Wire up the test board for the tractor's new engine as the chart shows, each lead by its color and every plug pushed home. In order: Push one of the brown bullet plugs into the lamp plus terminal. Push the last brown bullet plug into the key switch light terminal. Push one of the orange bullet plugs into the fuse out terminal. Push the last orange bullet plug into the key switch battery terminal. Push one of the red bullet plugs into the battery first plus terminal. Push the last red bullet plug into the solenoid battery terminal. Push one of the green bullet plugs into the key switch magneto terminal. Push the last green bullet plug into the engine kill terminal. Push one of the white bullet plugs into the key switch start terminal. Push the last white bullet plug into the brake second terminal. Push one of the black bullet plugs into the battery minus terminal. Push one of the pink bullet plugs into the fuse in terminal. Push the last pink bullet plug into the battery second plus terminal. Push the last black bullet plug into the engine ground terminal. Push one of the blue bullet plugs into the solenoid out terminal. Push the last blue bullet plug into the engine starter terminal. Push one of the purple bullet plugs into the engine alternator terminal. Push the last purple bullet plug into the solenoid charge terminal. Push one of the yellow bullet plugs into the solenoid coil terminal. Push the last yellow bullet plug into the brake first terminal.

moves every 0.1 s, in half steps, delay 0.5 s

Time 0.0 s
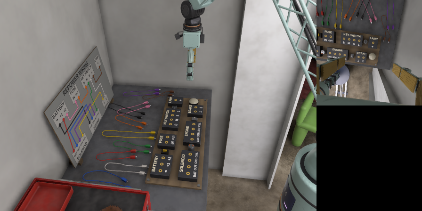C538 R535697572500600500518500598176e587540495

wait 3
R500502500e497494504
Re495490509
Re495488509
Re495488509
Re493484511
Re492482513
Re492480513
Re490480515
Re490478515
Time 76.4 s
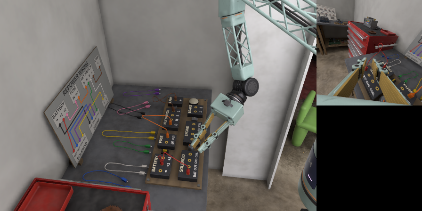C538 R532717455434548442430490571028e568563532

R473478513546484480500
R460482523546486478500
R447486531548488478500
R430490541547494476500
R413494551545500476500
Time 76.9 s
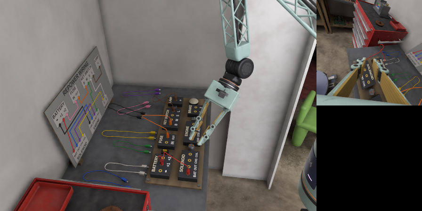C538 R530708457448573455421478557029e563529506

R406496554538506477500
R404498552532512480500
R398498559528518482500
R387494564524526483500
R374488574518536484500
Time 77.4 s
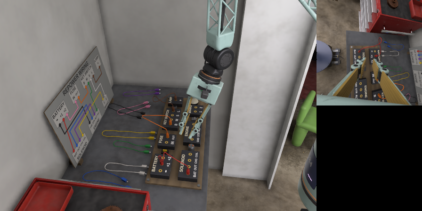C538 R518703464467593484410474536029e556507471

R376494571512544486500
R385512568509552489500
R399526563505562489500
R416542553503568490500
R438558538499570492500
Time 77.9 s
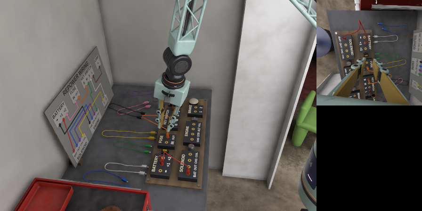C538 R493705478486598512411482542029e543511453

R461572527497570492500
R478586519497570492500
R485598510497568492500
R493608505499562492500
R497600504499550494500
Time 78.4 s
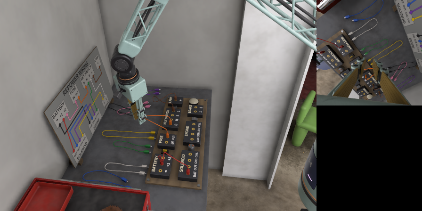C538 R465708494509598515442493581029e526533455

R498580502500530498500
R500550502500512500500
R502522500
R500506500500500504500
hold
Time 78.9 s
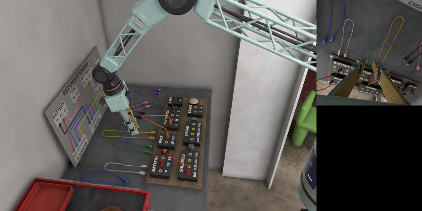C538 R458731497526597500502500600029e513565466

hold
R512506499
R528510495
R539516493500500502500
R543522491500498504500
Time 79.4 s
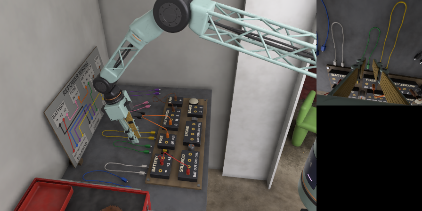C538 R458743498528596495516500599029e511577469

R537530493500498504500
R528536495
R516534498500500500500
R506526499
R500512500
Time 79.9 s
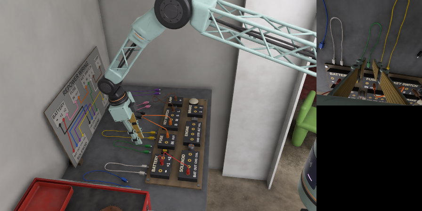C538 R463745497527596496516500599029e512574470

hold
hold
R500502500500500500490
R500502500500500500490
R500502500500500500490
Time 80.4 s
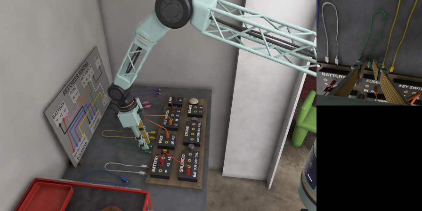C538 R470753496525597496515500599029e512575471

R502502500500500500481
hold
R500500500
hold
hold
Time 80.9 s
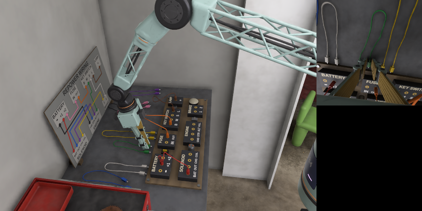C538 R470753496525597496515500599018e512576471

R486476504
R470450506
R451420508502500502500
R443408511504496503500
R459400509507488511500
R483404506513482521500
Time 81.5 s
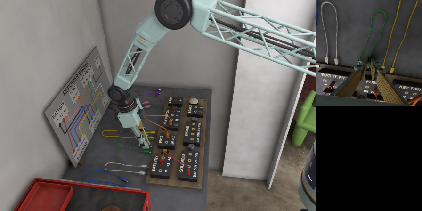C538 R470753496525597496515500599013e512576471

R497408508518480528500
R502414514518478532500
R507426523516476532500
R517438538514476535500
R531452553511478537500
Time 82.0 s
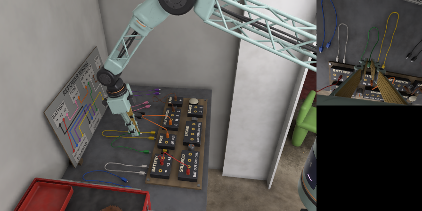C538 R458730498518598502509497600013e515563467

R549468569507484537500
R566480581503488538500
R580490581500494536500
R593500569498498532500
R595498565496500533500
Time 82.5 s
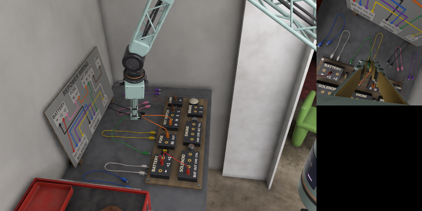C538 R461710505484597518491481598013e531531462

R597500555492500531500
R592504543490502533500
R585510534488502536500
R572520526486502538500
R555532518485502542500
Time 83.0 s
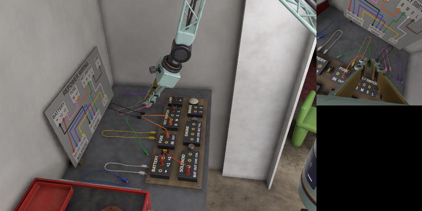C538 R481705525451586518491475596013e551521484

R540542511485500544500
R523550507487500540500
R514554502488500536500
R508558501490500533500
R506568501492500531500
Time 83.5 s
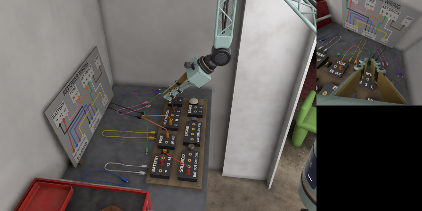C538 R504707535427567512501483599013e570530513

R504574502491500529500
R502574500493500523500
R500566500496500515500
R500550498499502508500
R500526498500502502500
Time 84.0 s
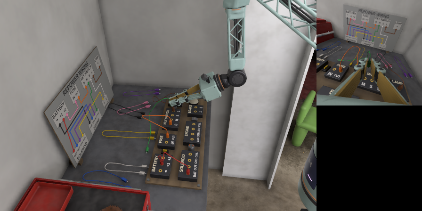C538 R509720536409542507505495600013e579564540

hold
hold
hold
hold
hold
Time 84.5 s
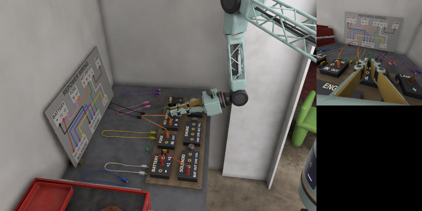C538 R510736536404526505505500600013e581596551

hold
R500508500
R500516500
R500520500
R502520500
R502518500
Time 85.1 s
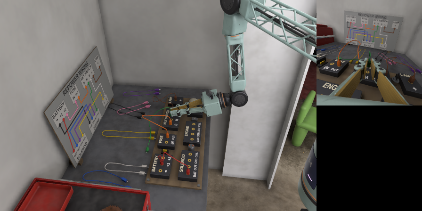C538 R510736536404527505505500600013e581597550

R500516500
R498512500
R500512500
R500516500502500496500
R498520500
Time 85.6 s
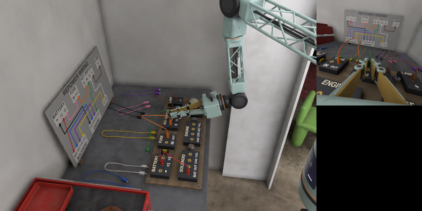C538 R510740536404527505505500600013e581601551

R498520500
R498518500499502494500
hold
hold
R498510500500500496500
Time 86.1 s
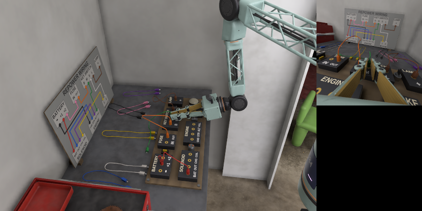C538 R510743536404527505505500600013e581604551

R498508500
hold
R498506500
R498506500500500498500
hold
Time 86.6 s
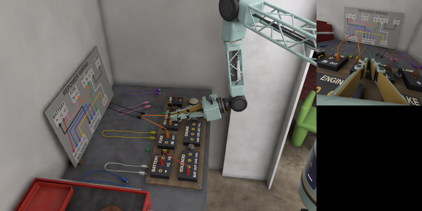C538 R510744536404528506506500600013e580605551

hold
R500500500500500500500
hold
hold
hold
R500500500500500500510
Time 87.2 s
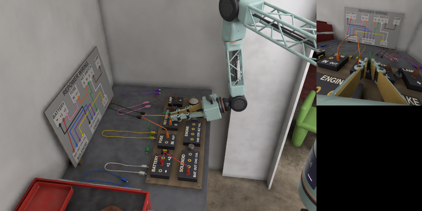C538 R510744536404528505505500600013e580605551

hold
hold
hold
hold
R520492500500500498500
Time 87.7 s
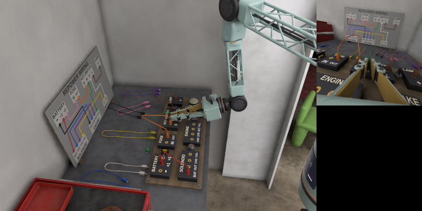C538 R510744536404528505505500600013e581605551

R544480499
R552444498502500496500
R542408497503498494500
R522400497508496487500
R508416501516496480500
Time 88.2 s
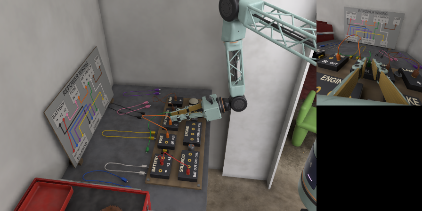C538 R510744536404528505505500600023e581605551

R498428500519496476506
R496436498521494471500
R494444499524492467500
R492450497526492465500
R487456494525492461500
